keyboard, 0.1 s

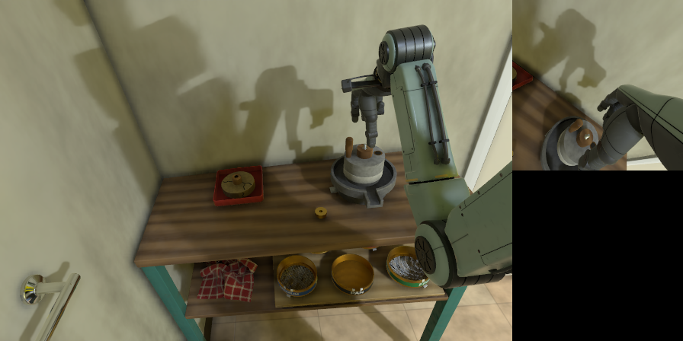R 210 438 675, 0 100 0, -2 0 100, 73, tips 19 -2 149, 24 117 151, 6 65 126, -13 49 80. Base. Camera 647, -9 62 78, 99 14 0

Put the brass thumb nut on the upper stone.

> z9 index -1 0 0
